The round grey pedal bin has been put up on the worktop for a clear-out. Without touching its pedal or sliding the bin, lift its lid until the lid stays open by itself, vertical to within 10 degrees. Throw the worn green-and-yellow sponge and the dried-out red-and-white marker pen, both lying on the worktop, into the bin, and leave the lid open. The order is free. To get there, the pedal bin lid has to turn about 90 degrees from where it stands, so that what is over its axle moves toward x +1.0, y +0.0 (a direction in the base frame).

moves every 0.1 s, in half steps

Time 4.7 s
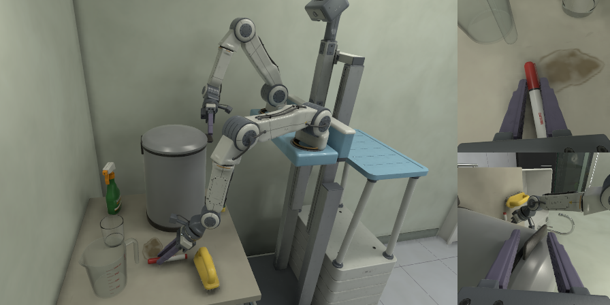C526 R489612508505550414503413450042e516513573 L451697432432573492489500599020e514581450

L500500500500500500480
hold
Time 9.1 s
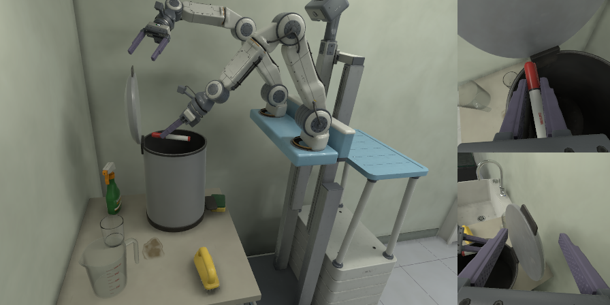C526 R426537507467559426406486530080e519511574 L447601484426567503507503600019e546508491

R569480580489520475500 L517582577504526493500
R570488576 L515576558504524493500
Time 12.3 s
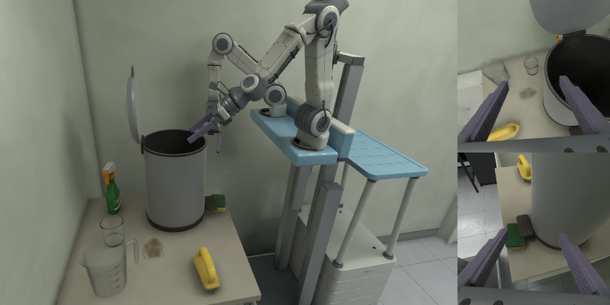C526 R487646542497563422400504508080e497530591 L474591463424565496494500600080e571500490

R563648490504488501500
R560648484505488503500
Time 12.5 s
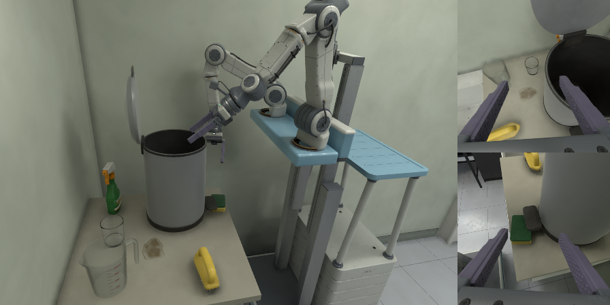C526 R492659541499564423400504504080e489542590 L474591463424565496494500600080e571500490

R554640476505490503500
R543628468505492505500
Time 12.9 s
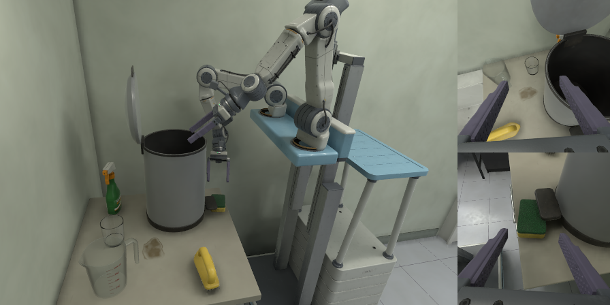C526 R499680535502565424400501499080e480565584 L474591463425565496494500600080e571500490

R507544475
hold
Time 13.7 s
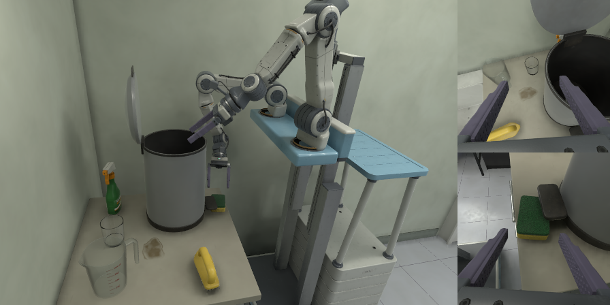C526 R500685532501566425400500498080e479572579 L474591463425565496494500600080e571500490

R503548458
R501550455
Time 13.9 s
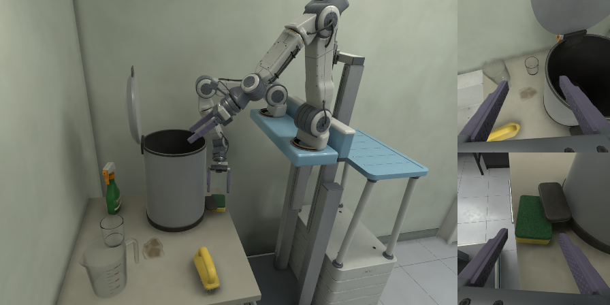C526 R500689528502566425400500498080e479576574 L474591463425565496494500600080e571500490

R501544464
R500534471
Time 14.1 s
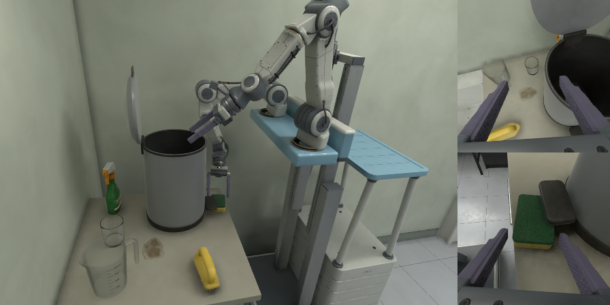C526 R500693525502566425400500498080e480580569 L474591463425565496494500600080e571500490

R500522482
R500514488500500500462
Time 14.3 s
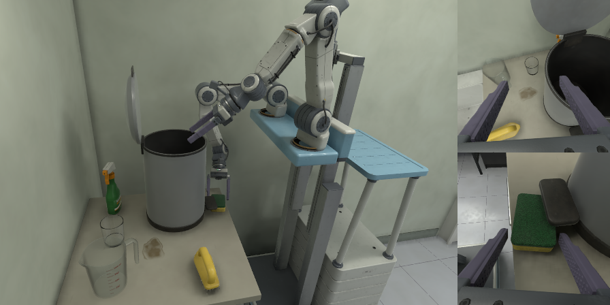C526 R500695523502566425400500498077e480582567 L474591463425565496494500600080e571500490

hold
R501502496
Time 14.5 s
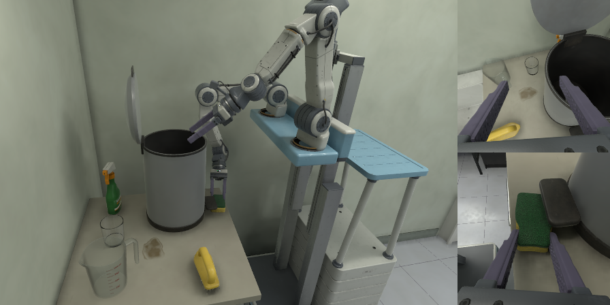C526 R500696523502566425400500498044e481583566 L474591463425565496494500600080e571500490

hold
hold
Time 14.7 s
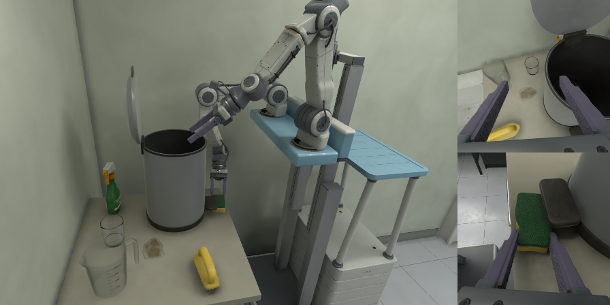C526 R500696522502566425400500498044e481583566 L474591463425565496494500600080e571500490

hold
R516500503
R531500506
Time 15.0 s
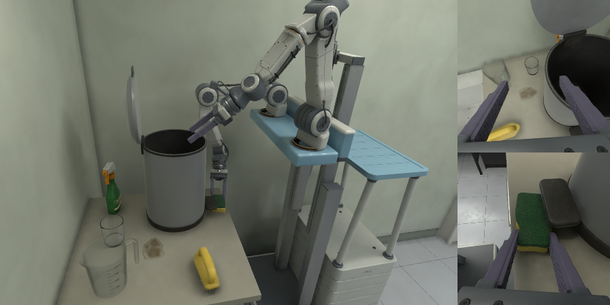C526 R500696522502566425400500498044e481583566 L474591463425565496494500600080e571500490

R549500510
R557496512
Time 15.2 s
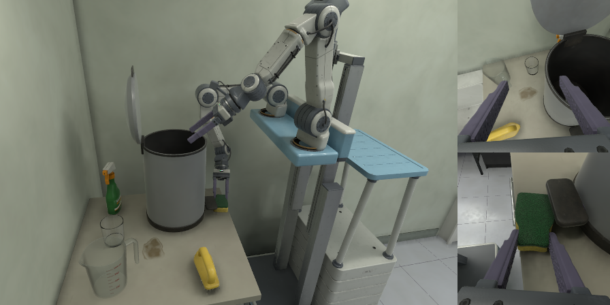C526 R503696523501566425400500498043e481584565 L474591463425565496494500600080e571500490

R554476513
R545450511498498500500
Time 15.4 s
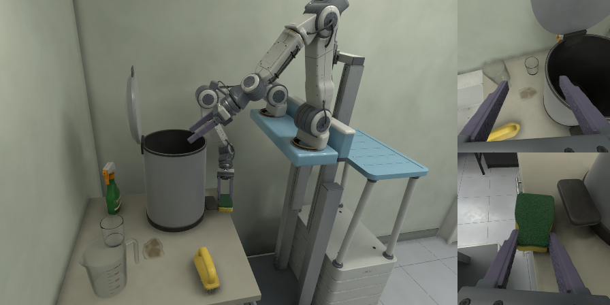C526 R510695524502566425400500498043e481585565 L474591463425565496494500600080e571500490

R526414503496496497500
R513388498495492493500
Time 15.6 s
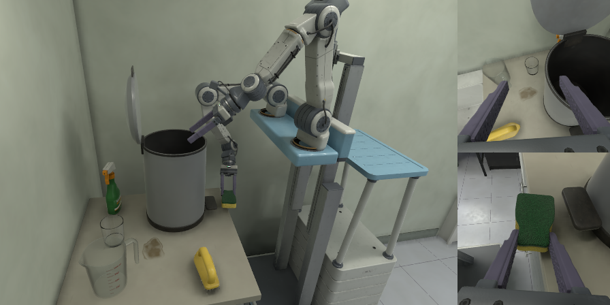C526 R512688525502565424400500497043e481580566 L474591463425565496494500600080e571500490

R502364490494488491500
R497352485492486488500
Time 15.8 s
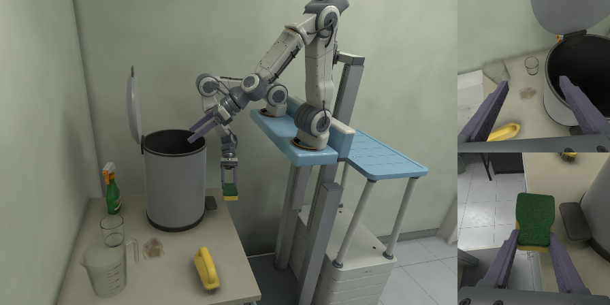C526 R513677524506564423400503494043e482569567 L474591463425565496494500600080e571500490

R492348480490486490500 L500500500
R489348475489488492500
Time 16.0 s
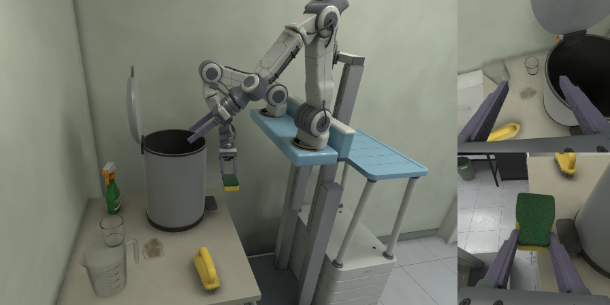C526 R512664523511562422401506490043e485554568 L474591463425565496494500600080e571500490

R487348473489490492500
R488348471491492494500
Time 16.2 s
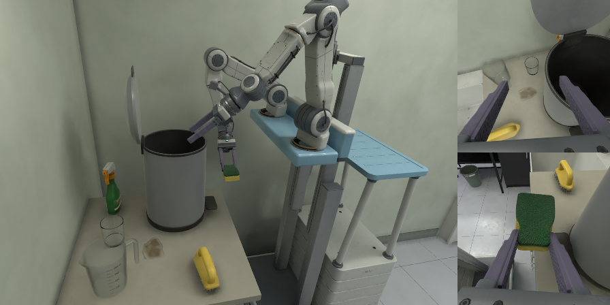C526 R511651521515559421401507487043e491540568 L474591463425565496494500600080e571500490

R486346471491494494500
R484346470493498496500
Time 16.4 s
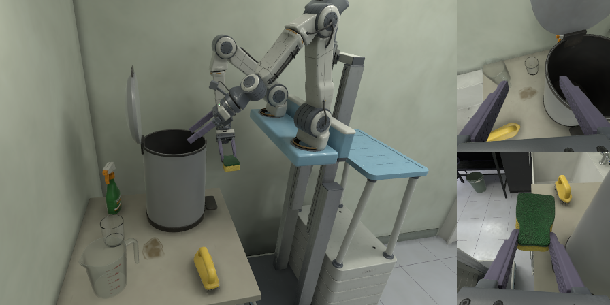C526 R510638518518557420402509485043e500528570 L474591463425565496494500600080e571500490

R479348471495504497500
R473350472494510499500
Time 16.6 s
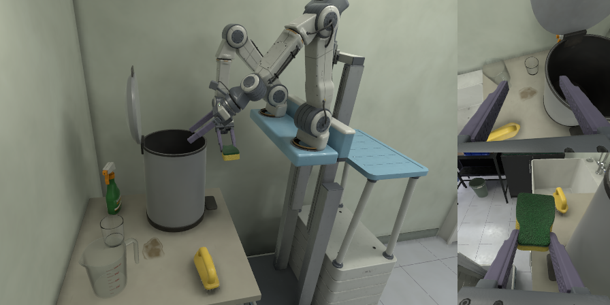C526 R508625516518556419402509485043e511517571 L474591463425565496494500600080e571500490

R457354473496520501500
R438364473497530504500
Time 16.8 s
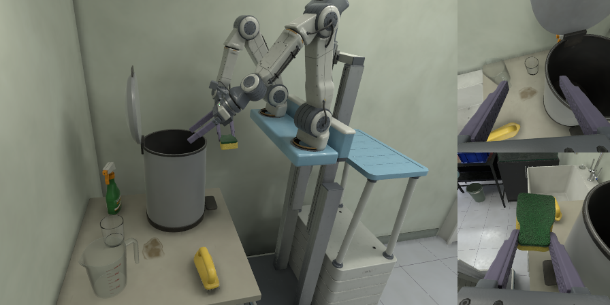C526 R505612513514555417401509489043e523509574 L474591463425565496494500600080e571500490

R409390475504542503500
R380422476508550502500
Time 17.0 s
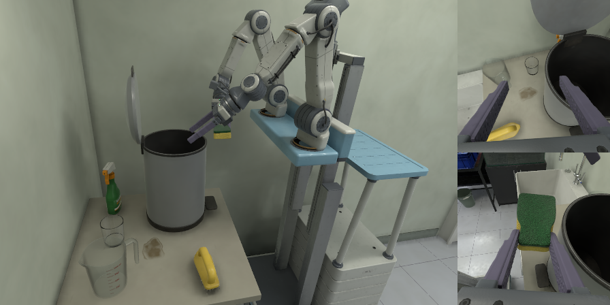C526 R498601511504555417400507500043e533504576 L474591463425565496494500600080e571500490

R357466481514556501500
R350508484520558500500
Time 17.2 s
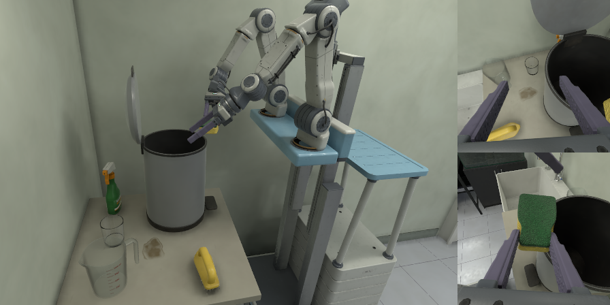C526 R487597509491559419402507516043e536503577 L474591463425565496494500600080e571500490

R365550493527558497500
R388580498530554494500
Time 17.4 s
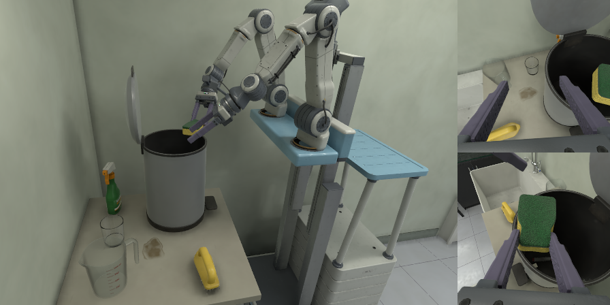C526 R474600508478564426406506533043e533504574 L474591463425565496494500600080e571500490

R420594500530546494500
R445592499528536493500
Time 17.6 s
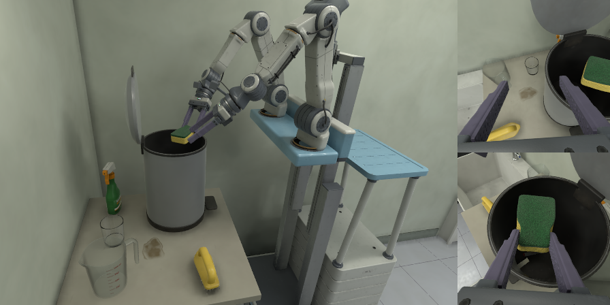C526 R468605508471569434410505544043e529507570 L474591463425565496494500600080e571500490

R466578497526526495500
R478558496519518496500
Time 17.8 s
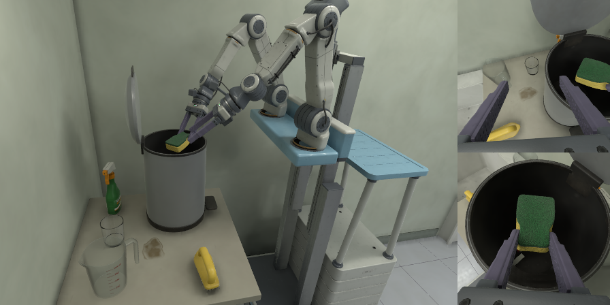C526 R463613508466575443415503553043e525510566 L474591463425565496494500600080e571500490

R488534498513512498500
R494516499506506499500
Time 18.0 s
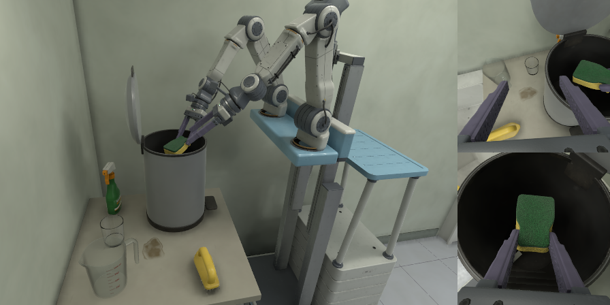C526 R461618507464579450419500558043e524511563 L474591463425565496494500600080e571500490

hold
hold
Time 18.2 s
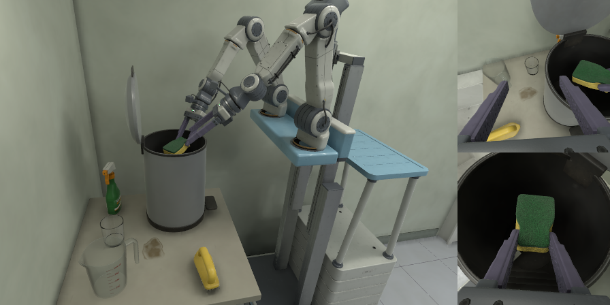C526 R461619507464579451419500559043e523511563 L474591463425565496494500600080e571500490

hold
R500498500500500500537
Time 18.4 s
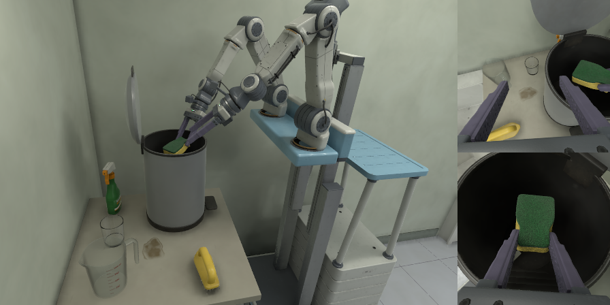C526 R461619507464579451419500559043e523511563 L474591463425565496494500600080e571500490

R500494500498500500500
R500480500496500501500
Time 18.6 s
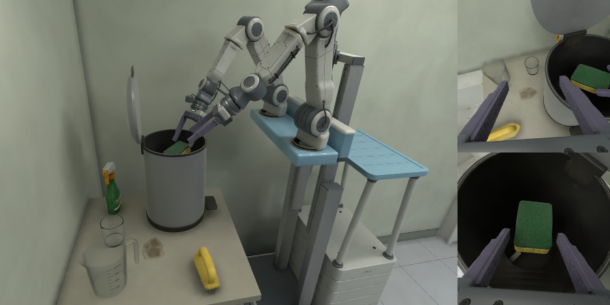C526 R461619507464579451419500559080e524511563 L474591463425565496494500600080e571500490

R500462500493498505500
R502434500488498508500
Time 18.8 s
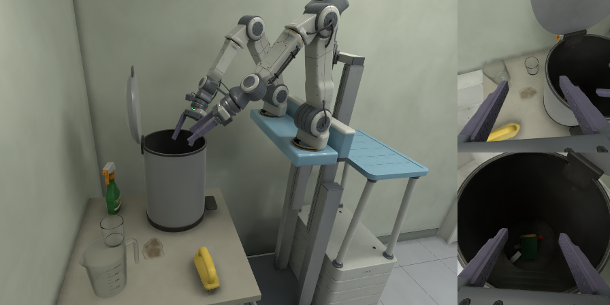C526 R461616507463578449419500559080e525510564 L474591463425565496494500600080e571500490

R505410505486498509500
R516396524486500509500
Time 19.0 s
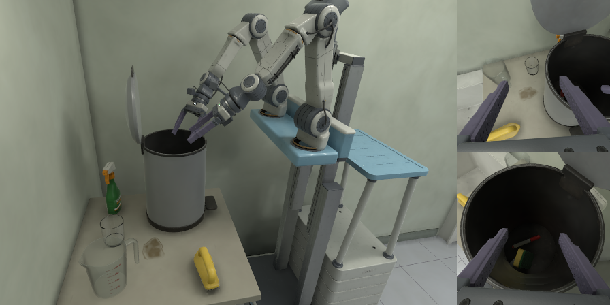C526 R461611507462576447419500558080e529508567 L474591463425565496494500600080e571500490

R528392541486500509500
R540396555488500510500
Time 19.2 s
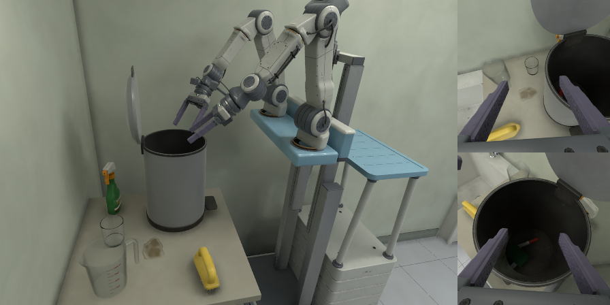C526 R463600510459571443419500558080e536504572 L474591463425565496494500600080e571500490

R545404560490500508500
R538424553493500507500
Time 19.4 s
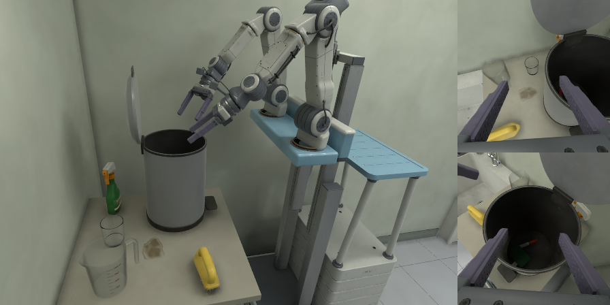C526 R467591515457568440419500558080e545501578 L474591463425565496494500600080e571500490

R531444539495502505500
R518468522
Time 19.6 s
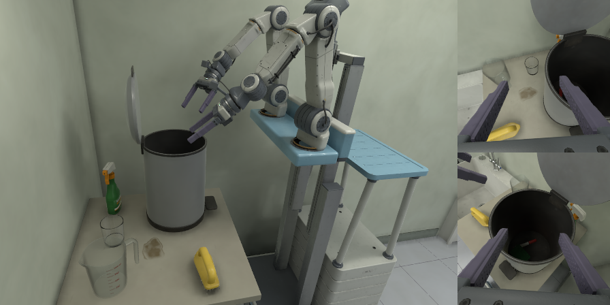C526 R470585519456566439419500558080e552499582 L474591463425565496494500600080e571500490

hold
hold
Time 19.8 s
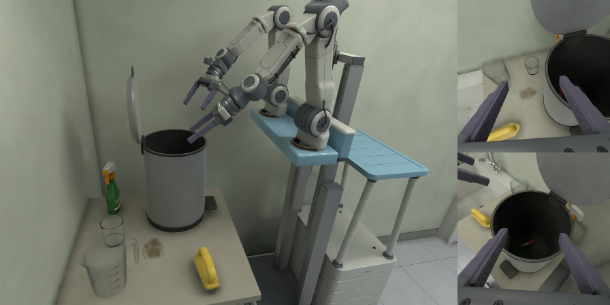C526 R471583520455565439419499559080e554499583 L474591463425565496494500600080e571500490

hold
hold
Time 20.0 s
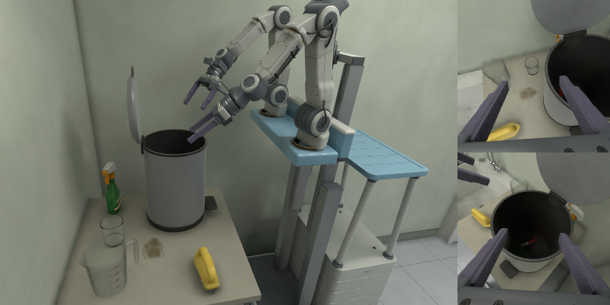C526 R471583521455566439419499559080e554499583 L474591463425565496494500600080e571500490

hold
hold
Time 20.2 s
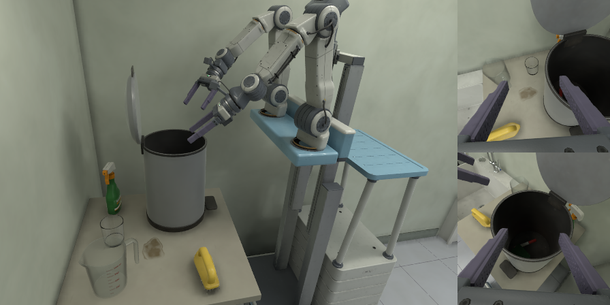C526 R471583521455566439419499559080e554499583 L474591463425565496494500600080e571500490

hold
hold
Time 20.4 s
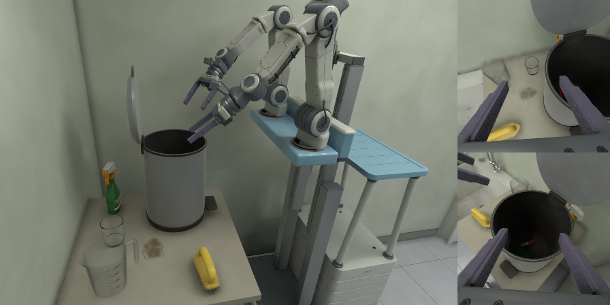C526 R471583521455566439419499559080e554499583 L474591463425565496494500600080e571500490

hold
hold
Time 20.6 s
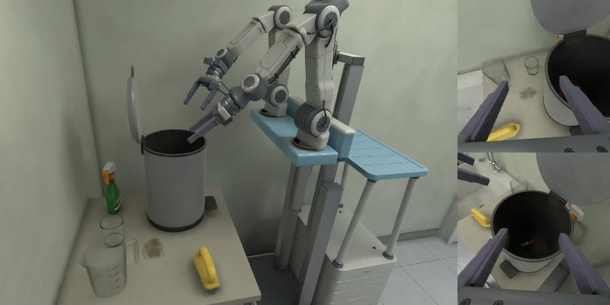C526 R471583521455566439419499559080e554499583 L474591463425565496494500600080e571500490

done
